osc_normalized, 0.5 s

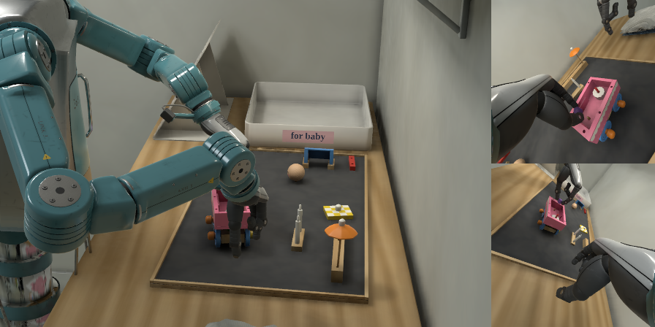R 434 -279 132, 0 0 -100, 57 82 0, 39, tips 15 9 124, 15 84 126, 6 44 74. L 438 15 126, 1 -9 -100, -84 54 -5, 5, tips 16 -33 124, 15 -61 125, 7 -45 63. Base. Camera 251 -1559 791, 13 92 -37, 99 -13 1

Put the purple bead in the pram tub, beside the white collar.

[0.000, 0.000, 0.000, 0.000, 0.000, 0.000, 0.18, 0.000, 0.000, 0.000, 0.000, 0.000, 0.000, 0.000, 0.000, 0.000, -0.003, -0.009, -0.124, 0.127, -0.048, 0.000, 0.94, 0.000, 0.000, 0.000, 0.000, 0.000, 0.000, -0.003, 0.000, 0.030, 0.000, 0.000, 0.000]
